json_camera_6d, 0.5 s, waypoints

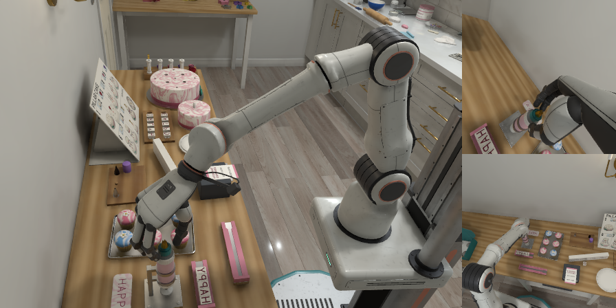R -161 224 892, -9 79 60, -79 31 -52, 42, tips 22 35 176, 34 98 178, 9 98 178, -14 57 94, -30 56 84. Base. Camera 1734, 8 -79 -60
{"arm": {"position": [-0.161, 0.224, 0.892], "rotation": [0.601, 0.527, -0.602, -0.794, 0.306, -0.525], "gripper": 0.042, "thumb": [0.022, 0.035, 0.176], "index": [0.034, 0.098, 0.178], "middle": [0.009, 0.098, 0.178], "ring": [-0.014, 0.057, 0.094], "little": [-0.030, 0.056, 0.084]}, "base": [0.000, 0.000, 0.000]}

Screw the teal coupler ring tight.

{"arm": {"position": [-0.162, 0.223, 0.894], "rotation": [0.963, 0.220, -0.154, -0.254, 0.564, -0.786], "gripper": 0.042, "thumb": [0.022, 0.035, 0.176], "index": [0.034, 0.099, 0.178], "middle": [0.009, 0.098, 0.178], "ring": [-0.014, 0.057, 0.093], "little": [-0.030, 0.056, 0.084]}, "base": [0.000, 0.000, 0.000]}
